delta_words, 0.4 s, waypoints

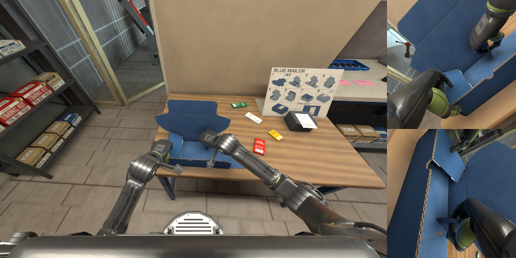R 80 586 388, 25 89 37, -82 -1 58, 0, tips 17 37 105, 19 51 108, 6 45 62, -11 43 56, -22 42 51. L -115 543 305, 2 97 24, -17 24 -96, 32, tips 15 -14 125, 16 -78 126, 6 -43 70, -10 -41 63, -21 -39 57. Base. Head 0 50. Camera 624, 0 77 64, 100 0 0

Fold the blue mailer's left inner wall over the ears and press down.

R down 9 near 2 tipnear 1t505520487i504482486m500500501r500500500l501499500 L away 3 tipaway 0 close 9t500493499i500506499m500499497r500499497l500499497 B500500500
